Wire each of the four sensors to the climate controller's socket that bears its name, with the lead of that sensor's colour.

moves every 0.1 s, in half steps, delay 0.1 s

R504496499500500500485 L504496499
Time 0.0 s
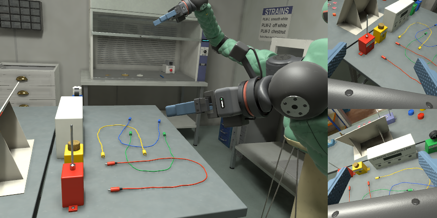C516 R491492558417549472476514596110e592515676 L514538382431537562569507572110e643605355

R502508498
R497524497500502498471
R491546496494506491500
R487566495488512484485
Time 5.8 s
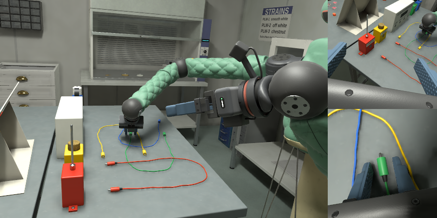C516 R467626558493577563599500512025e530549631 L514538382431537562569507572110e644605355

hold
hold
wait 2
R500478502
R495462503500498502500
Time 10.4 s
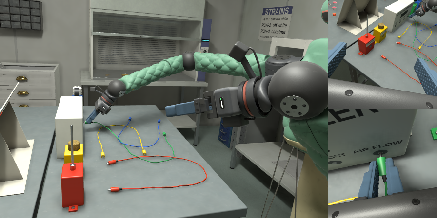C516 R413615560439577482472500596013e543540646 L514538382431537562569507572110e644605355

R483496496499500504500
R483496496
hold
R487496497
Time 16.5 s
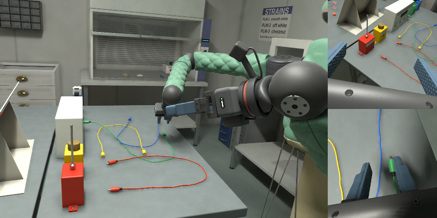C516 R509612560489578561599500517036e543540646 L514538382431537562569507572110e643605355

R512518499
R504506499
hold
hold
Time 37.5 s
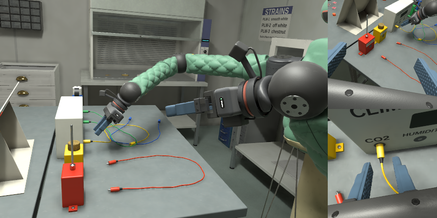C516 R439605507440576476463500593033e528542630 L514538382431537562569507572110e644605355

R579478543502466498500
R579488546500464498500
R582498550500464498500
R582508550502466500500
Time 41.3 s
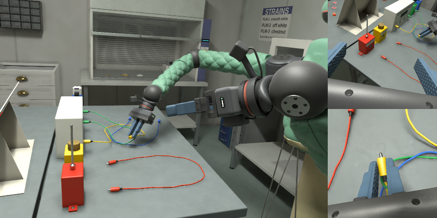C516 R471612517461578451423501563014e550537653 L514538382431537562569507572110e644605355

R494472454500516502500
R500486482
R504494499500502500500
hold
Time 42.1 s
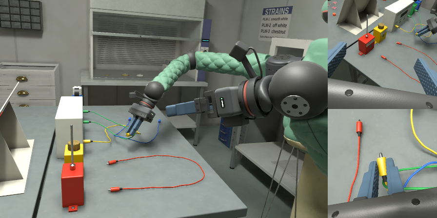C516 R470608511457578455428500569014e545539649 L514539382431537562569507572110e644605355

R496492489500490500500
R494490483498480500500
R493488479498472500500
R493486475500468500500
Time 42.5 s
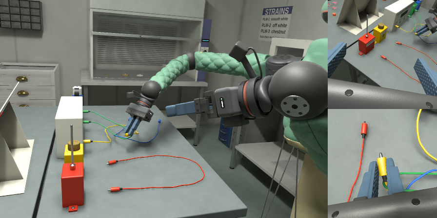C516 R468607508463578449419500559014e544539648 L514538382431537562569507572110e644605355

R493488475500466500500
R495490475500466500500
R497490474498466500500
R498490474500468500500
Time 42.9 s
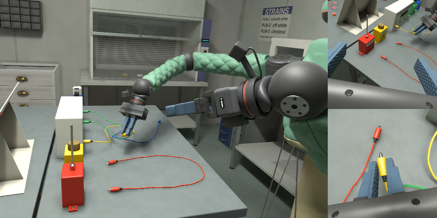C516 R466606502477578441407500536014e540540644 L514539382431537562569507572110e644605355

R499490476500468500500
R498490472500468500500
R498490470500470500500
R496490462500480500500
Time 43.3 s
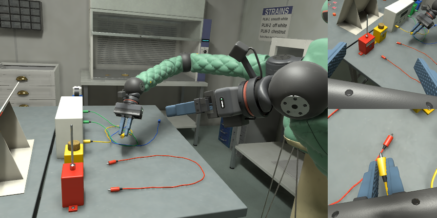C516 R465604496492578438401500513014e535542638 L514538382431537562569507572110e644605355

R496492460
R498492462500500502500
R499492467e474502467
R501494477
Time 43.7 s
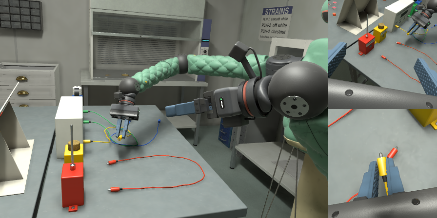C516 R464604489493578438401500510014e531543632 L514539382431537562569507572110e644605355

R502494489
hold
R502496500
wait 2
R501500484
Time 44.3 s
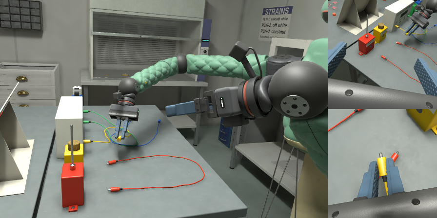C516 R464604487493578438401500511014e530543631 L514538382431537562569507572110e644605355

R497506468500504500500
R494508462500516500500
R491508469500530500500
R491504475500536500500
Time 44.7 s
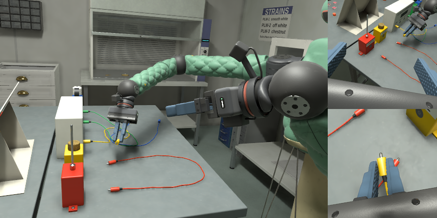C516 R462606481489578438402500519014e526544626 L514539382431537562569507572110e644605355

R493502477500536502500
R493502477500536502500
R491504477500538500500
R491506479500536500500
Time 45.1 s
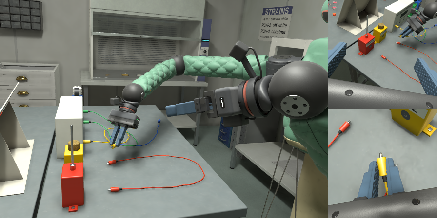C516 R460607476472578444410500544014e524546622 L514538382431537562569507572110e644605355

R491504479500536500500
R490502480500536500500e477512458
R490504480500538500500e476514454
R490506482500538502500e475516450
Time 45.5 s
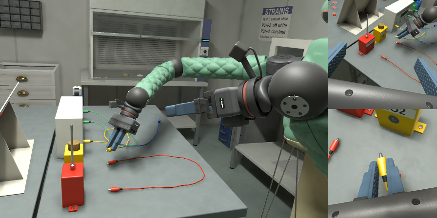C516 R457609472459578453426500567013e520548615 L514539382431537562569507572110e644604355

R490506482500538502500e474516446
R488506484500538500500
R488506484500536500500
R489506486500536500500
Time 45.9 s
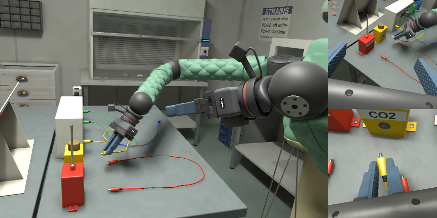C516 R454611468447578467447500585013e516550607 L514539382431537562569507572110e644605355

R488506484500536500500
R485506485500530502500
R483508485500524502500
R485506489500514500500
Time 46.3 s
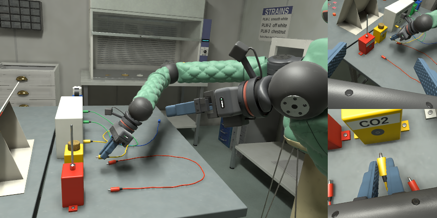C516 R450613465441578480468500595013e512554597 L514539382431537562569507572110e644605355

R489504494
R495500497
hold
hold
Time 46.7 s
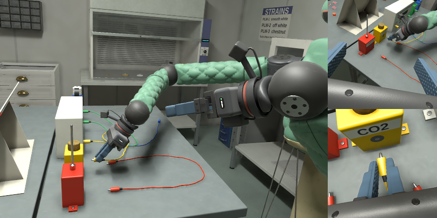C516 R448615464440578482472500596013e512555595 L514538382431537562569507572110e644605355

hold
R493496497503498495500
R482496494504496489500
R478496492503496487500
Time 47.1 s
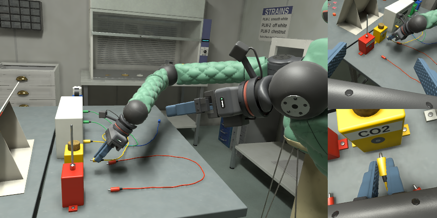C516 R446615463443581483471500596013e511554594 L514538382431537562569507572110e644605355

R480496492502498491500e489496470
R484494493
R487494495
R487496495
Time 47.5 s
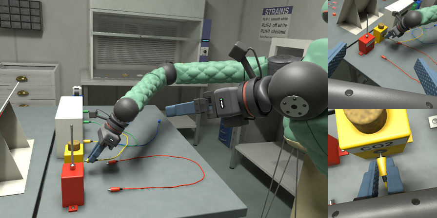C516 R442615462447583483470500595013e510553591 L514539382431537562569507572110e644605355

R485496495
R482494494501500504500
R480494494499500506500
hold
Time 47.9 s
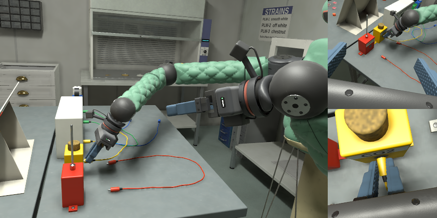C516 R440615461447584484470499595014e509553589 L514538382431537562569507572110e643605355

hold
R496494499498500502500
R504494501
hold
R506494501
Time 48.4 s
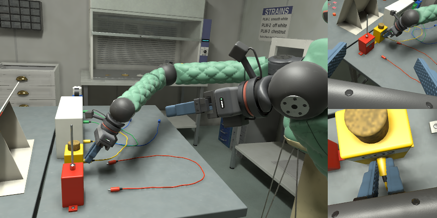C516 R440615461447583483470500595013e510553590 L514539382431537562569507572110e643605355

R504494501500500500500
hold
hold
R504494501500500500520
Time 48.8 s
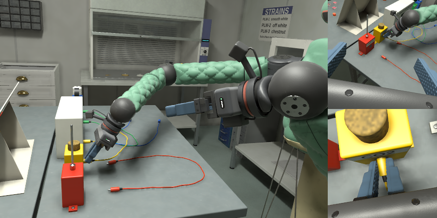C516 R440615461447583483470500595013e510553590 L514539382431537562569507572110e644605355

hold
hold
hold
hold
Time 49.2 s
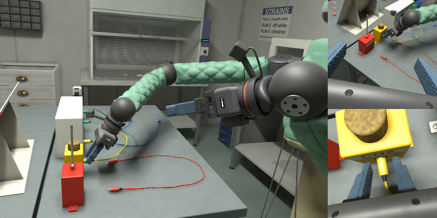C516 R440615461447583483470500595033e510553590 L514538382431537562569507572110e644605355

hold
hold
R513484501
R525470501
R543456493500500502500
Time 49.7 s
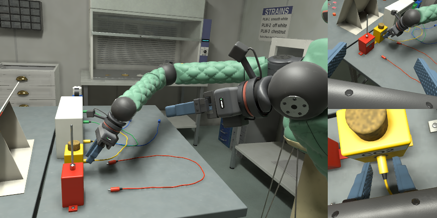C516 R442613461447583483470500595033e510552591 L514539382431537562569507572110e644605355

R559450481499500504503
R569456467497502507500e493496475
R570470454497502507500e488498462
R569488442497502507500
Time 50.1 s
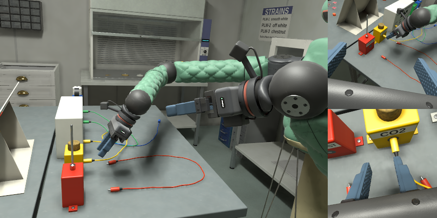C516 R455604455444581482471500596036e509550589 L514538382431537562569507572110e644604355

R567504439498502509500
R558514438498502509500
R551526444499502506500
R541534454499502506500e493528438
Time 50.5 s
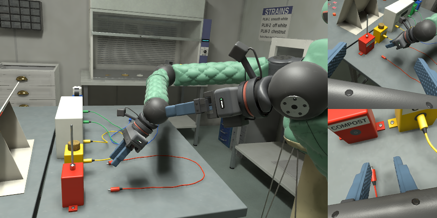C516 R467608442439577482472500596036e507555578 L514539382431537562569507572110e643605355

R532536467e496524452
R517526482498500502500e498516472
R507518494e500516482
R502504500
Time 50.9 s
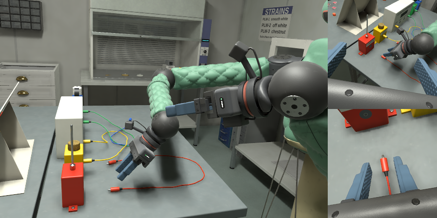C516 R471614437437576482473500596036e506558573 L514539382431537562569507572110e643604355

hold
hold
R497514497500500500497
R491532496
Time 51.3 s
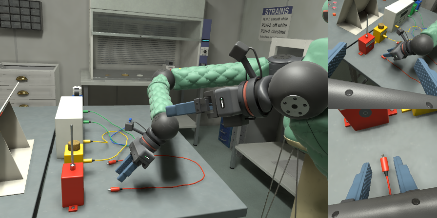C516 R471616437437576482473500596036e506559573 L514538382431537562569507572110e644604355

R489542496
R493540495
R498530498
R500514500
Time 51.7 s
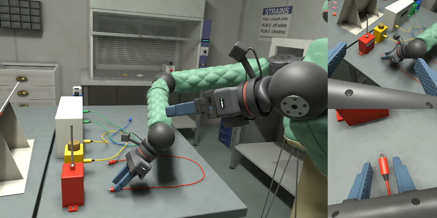C516 R468625436437576482473500596033e507563571 L514539382431537562569507572110e643604355

R502504500
R502498500500498500500
R502496500
R502496500500500500467
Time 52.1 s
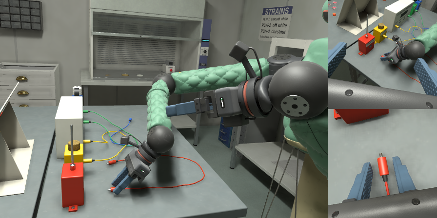C516 R468626436438576482472500596033e507563572 L514538382431537562569507572110e644604355

hold
hold
hold
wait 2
R502484500
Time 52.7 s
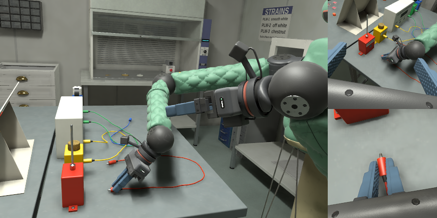C516 R468626436438576482472500596013e507563571 L514539382431537562569507572110e644604355

R499468496e495488485
R487452488e493482475
R475448481e492480471
R468460474
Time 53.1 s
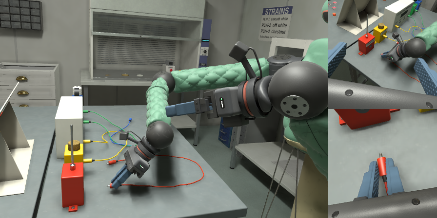C516 R466619435438576482472500596013e506559570 L514538382431537562569507572110e643604355

R464476475
R472488482
R484494491500500502500
hold
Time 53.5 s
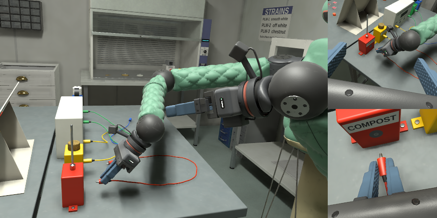C516 R459615430438576482472500596013e505558566 L514539382431537562569507572110e643605355

hold
hold
hold
hold
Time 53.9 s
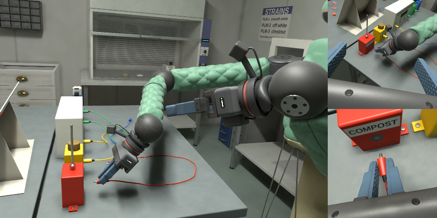C516 R458615430437576482472500596013e505558566 L514538382431537562569507572110e643605355

hold
hold
R502498500
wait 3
R493494497
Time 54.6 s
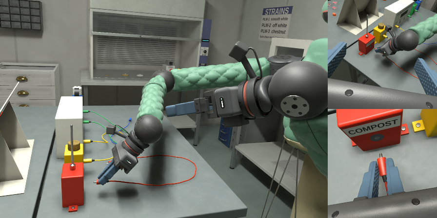C516 R458616430437576482472500596013e505558566 L514538382431537562569507572110e643605355

R480494494
R476494491
R476494491
R482494492
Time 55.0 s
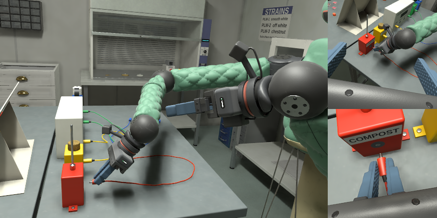C516 R454615429437576482472500596013e505558564 L514539382431537562569507572110e643605355

R487496495
R487496495
R485494495
R483494496498500502500
